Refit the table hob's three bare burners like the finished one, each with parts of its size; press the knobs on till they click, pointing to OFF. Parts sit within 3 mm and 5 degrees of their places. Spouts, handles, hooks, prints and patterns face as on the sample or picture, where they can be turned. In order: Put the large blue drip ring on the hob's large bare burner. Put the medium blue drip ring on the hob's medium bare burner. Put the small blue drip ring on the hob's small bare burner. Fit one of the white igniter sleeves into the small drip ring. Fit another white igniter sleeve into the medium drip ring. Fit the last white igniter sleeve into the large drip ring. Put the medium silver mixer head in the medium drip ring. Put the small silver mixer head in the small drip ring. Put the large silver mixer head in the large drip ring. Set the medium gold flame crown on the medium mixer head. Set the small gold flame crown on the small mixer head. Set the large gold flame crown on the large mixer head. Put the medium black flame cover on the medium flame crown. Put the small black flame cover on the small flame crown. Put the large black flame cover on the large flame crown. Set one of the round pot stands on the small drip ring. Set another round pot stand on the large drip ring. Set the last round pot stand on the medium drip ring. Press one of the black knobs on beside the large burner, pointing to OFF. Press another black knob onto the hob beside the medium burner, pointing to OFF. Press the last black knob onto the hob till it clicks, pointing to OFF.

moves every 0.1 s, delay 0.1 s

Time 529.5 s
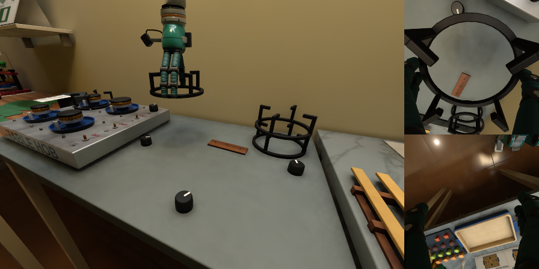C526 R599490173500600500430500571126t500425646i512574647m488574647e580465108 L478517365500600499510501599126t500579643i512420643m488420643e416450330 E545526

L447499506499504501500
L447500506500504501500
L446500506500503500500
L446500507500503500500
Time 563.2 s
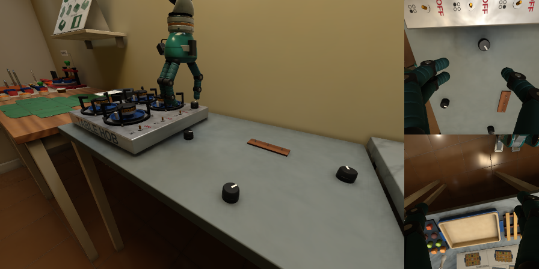C526 R599490173500600500430500571126t500425646i512574647m488574647e580465108 L488522357499600500564500577074t500552646i512461647m488461647e419454332 E545526

L542506482t500490500i500505500m500505500
L542506482t500490500
L542506482t500489500i500502500m500502500e537506505
L542507482t500496499i500505499m500505499e538505503
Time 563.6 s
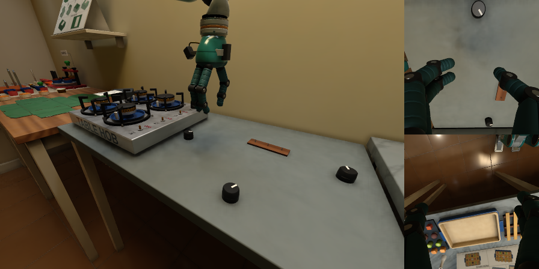C526 R599490173500600500430500571126t500425646i512574647m488574647e580465108 L507524349499600500564500577055t500540646i512468647m488468647e434458336 E545526

L542507482t500497500i500501500m500501500
L542507482t500496499i500503500m500503500
L542507482t500489498i500506499m500506499
L541508482t500498500i500498500m500498500
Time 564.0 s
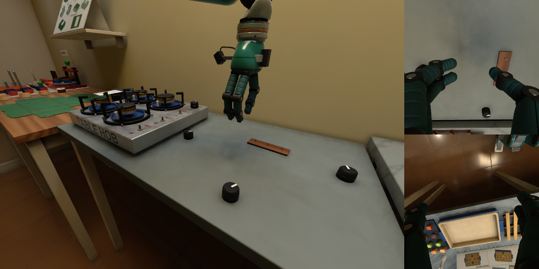C526 R599489173500600500430500571126t500425646i512574647m488574647e580465109 L525527342499600500564501577046t500534645i512471646m488471646e451461336 E545526

L541509482
L541509483
L542509483
L541509482
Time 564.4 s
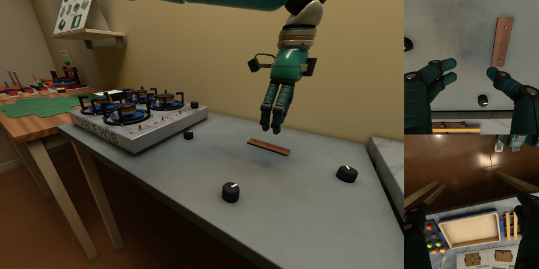C526 R599489173500600500430500571126t500425646i512574647m488574647e580465109 L543531334499600500564501577045t500531645i512470646m488470646e469465333 E545526

L541509482
L541509482501500499500
L541511482
L538513484
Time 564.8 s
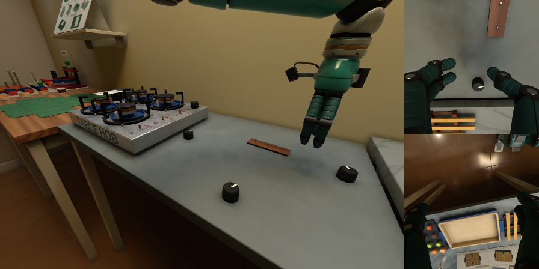C526 R599489173500600500430500571126t500425646i512574647m488574647e580465109 L561535326499600500564501577046t500532645i512469646m488469646e487469324 E545526

L534515486
L525517490
L515518494
L506512498
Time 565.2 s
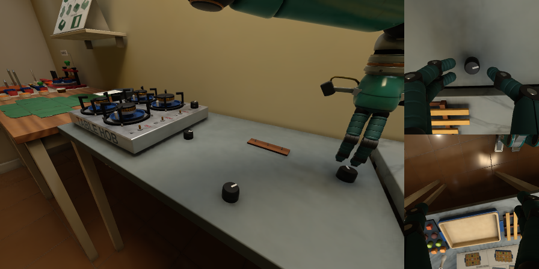C526 R599489173500600500430500571126t500425646i512574647m488574647e580465109 L575541320499600500564501577046t500532645i512469646m488469646e502473311 E545526

hold
hold
hold
L501511499t500497500i500504500m500503500
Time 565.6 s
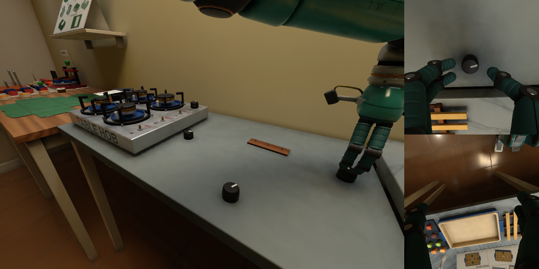C526 R599489173500600500430500571126t500425646i512574647m488574647e580465109 L577544319500600500564500577046t500532645i512469646m488469646e504475309 E545526

L502520499t500496499i500503500
L501519498t500497500
L501510500t500495499i500503499m500504499
L500504500t500489497i500509498m500508498
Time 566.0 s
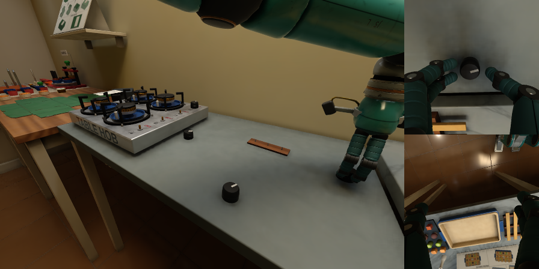C526 R599489173500600500430500571126t500425646i512574647m488574647e580465109 L577550319500600500564500577040t500529645i512472646m488471646e505478307 E545526

Lt500501500i500500501m500500501
Li500498501m500498501
Lt500506502
Lt500497501i500504500m500504500
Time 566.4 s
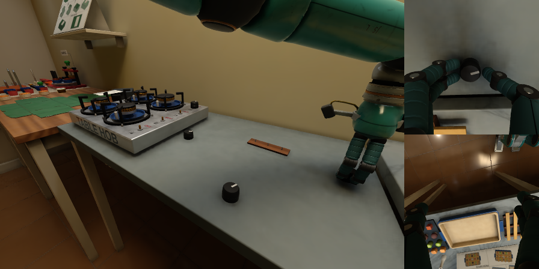C526 R599489173500600500430500571126t500425646i512574647m488574647e580465109 L577551319500600500564500577035t500526644i512474646m488474646e505479307 E545526

L500501501t500489500i500512500m500512500
Lt500488500
Lt500498500i500502500m500502500
Lt500488495i500508497m500508497
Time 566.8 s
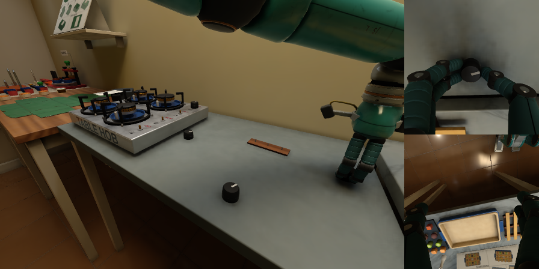C526 R599489173500600500430500571126t500425646i512574647m488574647e580465109 L577552319500600500564500577024t500521646i512480647m488480647e505479307 E545526

Lt500476488i500517492m500517492
Lt500471485i500522490m500522490
Lt500473486
Lt500472486i500523491m500523491
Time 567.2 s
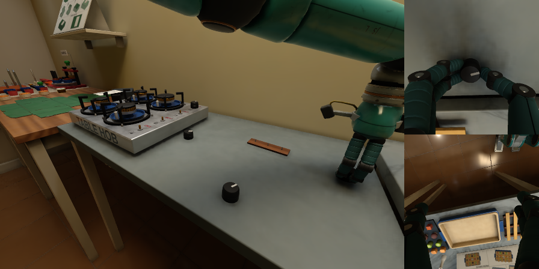C526 R599489173500600500430500571126t500425646i512574647m488574647e580465109 L577552319500600500564500577021t500519644i512481646m488481646e505479307 E545526

hold
hold
hold
L497487503500501500500
L491476507
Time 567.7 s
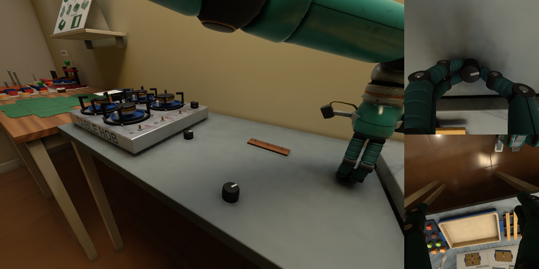C526 R599489173500600500430500571126t500425646i512574647m488574647e580465109 L577552319500600500564500577021t500519644i512481646m488481646e505479307 E545526

L480474516500502500500
L468481523499503501500
L461484528499503501500
L458487530
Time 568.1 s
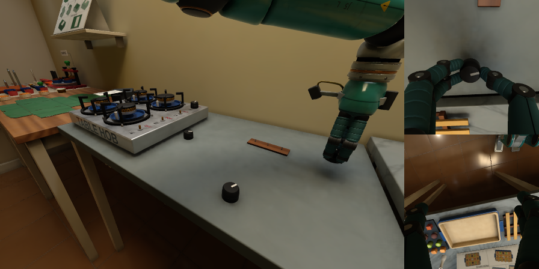C526 R599489173500600501430500571126t500425646i512574647m488574647e580465109 L569542325500600500566500575021t500519644i512481646m488481646e496473317 E545526

L456488531500503500500
L457489531500503500500
L457490532499503501500
L457491532499503501500
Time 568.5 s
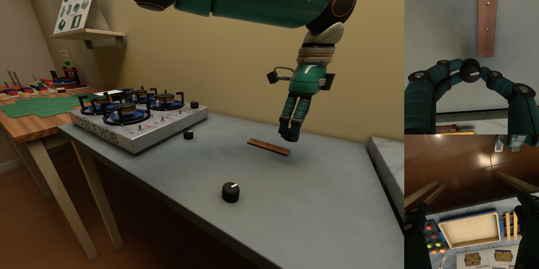C526 R599489173500600501430500571126t500425646i512574647m488574647e580465109 L551536339500600501569500572021t500519644i512481646m488481646e477469329 E545526

L457491531499503501500
L456491531500503501500
L456492532500503501500
L456493532
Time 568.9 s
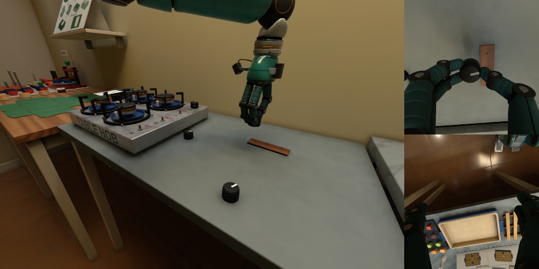C526 R599489173500600501430500571126t500425646i512574647m488574647e580465109 L532532352499600500572501569021t500519644i512481646m488481646e460466335 E545526

L456495532499502501500
L457495532499503501500
L457496532500503501500
L456496532500503500500
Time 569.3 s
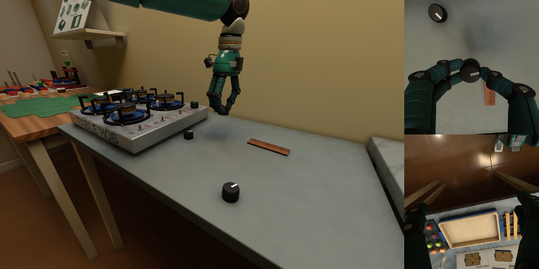C526 R599489173500600501430500571126t500425646i512574647m488574647e580465109 L512530366498600499575502566021t500519644i512481646m488481646e446463337 E545526

L456497532500503500500
L456498532500503501500e480495498
L458501531500502501500e484496497
L461504529500502500500
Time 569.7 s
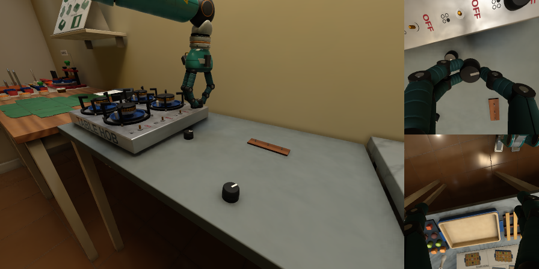C526 R599489173500600500430500571126t500425646i512574647m488574647e580465109 L493529380497600499578503563021t500519644i512481646m488481646e436462336 E545526

L470511522500503500500
L482516513
L493511506
L498503502501501501500
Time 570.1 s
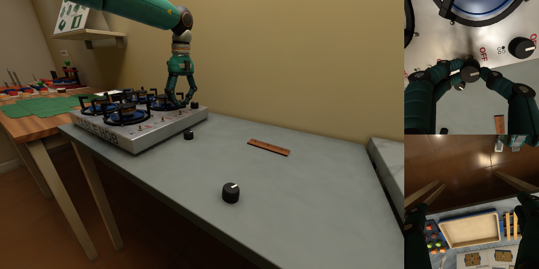C526 R599490173500600500430500571126t500425646i512574647m488574647e580465108 L480533390497600499580503560021t500519644i512481646m488481646e432464336 E545526

hold
L500500499500500500500
hold
hold
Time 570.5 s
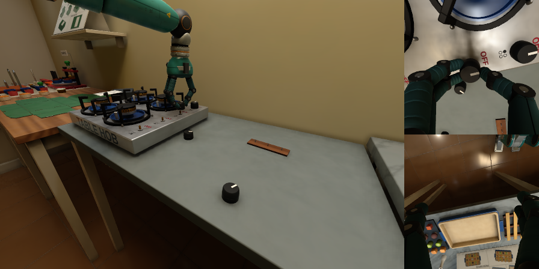C526 R599490173500600500430500571126t500425646i512574647m488574647e580465108 L480534390497600500580503560021t500519644i512481646m488481646e432464336 E545526

L500502500
L499503500500499499500
L499504500
L499504500
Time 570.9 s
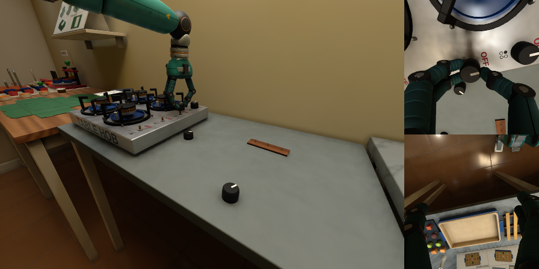C526 R599490173500600500430500571126t500425646i512574647m488574647e580465108 L479535390497600499580502560021t500519644i512481646m488481646e432464336 E545526

L500505500
L500505500
L500504500
L500503500
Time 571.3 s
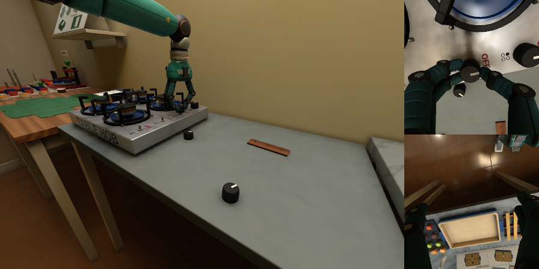C526 R599490173500600500430500571126t500425646i512574647m488574647e580465108 L479537390498600499580502560021t500519644i512481646m488481646e431465336 E545526

L500502500
hold
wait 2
L500502500
L500505500
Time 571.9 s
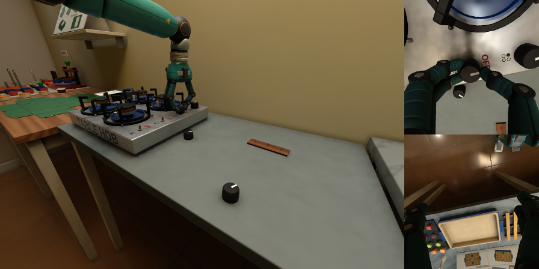C526 R599490173500600500430500571126t500425646i512574647m488574647e580465108 L479538390498600499580502560021t500519644i512481646m488481646e432466336 E545526

L500506500
L500508500t500473487i500524490m500524490
L500510500
L500512500
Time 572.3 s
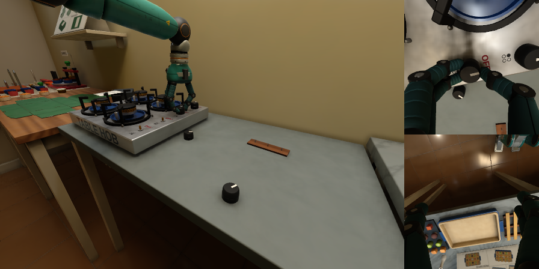C526 R599490173500600501430500571126t500425646i512574647m488574647e580465109 L479538391498600500580502561021t500519644i512481646m488481646e432466336 E545526

L500513500t500472486i500523491m500523491
L500514500
L500516500
hold
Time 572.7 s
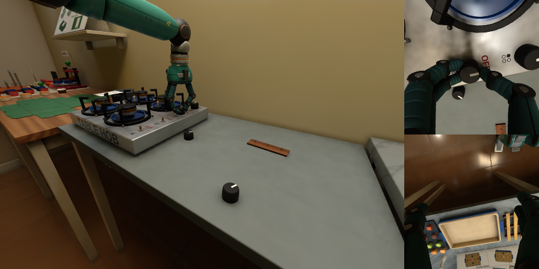C526 R599490173500600501430499571126t500425646i512574647m488574647e580465109 L479539391498600500580502561021t500518644i512480646m488480646e432467336 E545526

L500516499
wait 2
L500510499
L500506499
L500503499
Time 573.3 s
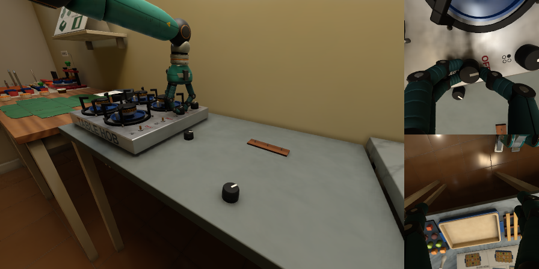C526 R599490173500600500430500571126t500425646i512574647m488574647e580465109 L479539391498600500580502561021t500518644i512480646m488480646e432467336 E545526

L500501499
hold
hold
hold
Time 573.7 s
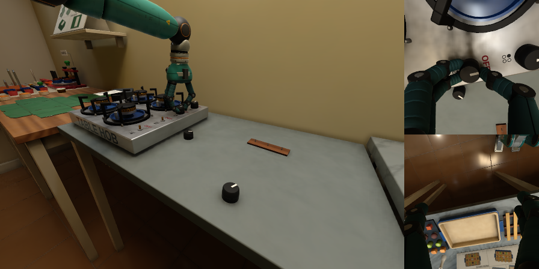C526 R599489173500600500430500571126t500425646i512574647m488574647e580465108 L479538390497600500580502560021t500518644i512480646m488480646e432466336 E545526

hold
L500501500t500479491i500518494m500518494
L500500500t500493497i500506498m500506498
Lt500501500i500499500m500499500
L501499500t500502500i500498500m500498500
L501496500t500503500i500497500m500497500
L501492499t500503500i500496500m500496500
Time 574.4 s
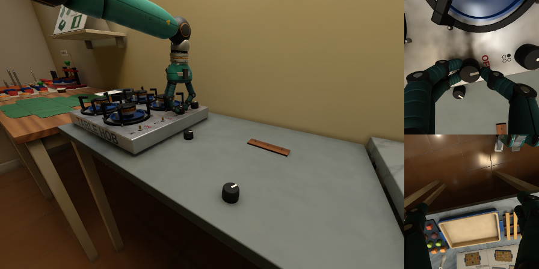C526 R599489173500600501430500571126t500425646i512574647m488574647e580465108 L479538390498600499580502560025t500521644i512478647m488478647e432466336 E545526

L501484495t500509501i500491500m500492500
L503479490t500509501
L508481479500499500500i500495500
L513489467t500504500
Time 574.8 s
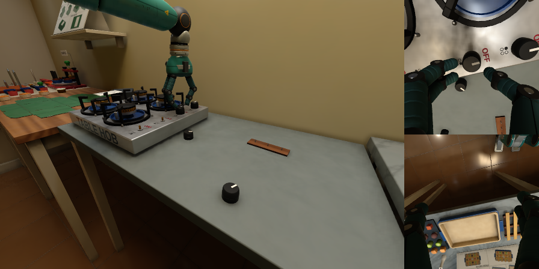C526 R599490173500600501430500571126t500425646i512574647m488574647e580465108 L480532388498600500580502560040t500528645i512471647m488471647e430463335 E545526

L516495458t500502500m500499500
L518499454500499500500
L519502453
L519503452499499499500
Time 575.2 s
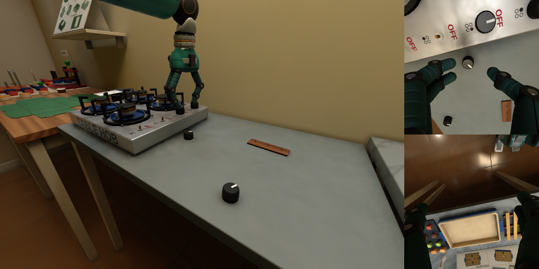C526 R599490173500600500430500571126t500425646i512574647m488574647e580465108 L487528371498600500579501561045t500532645i512469647m488469647e424459334 E545526

L519504452e501496500
L518505453
L519506453499499500500
L519507453
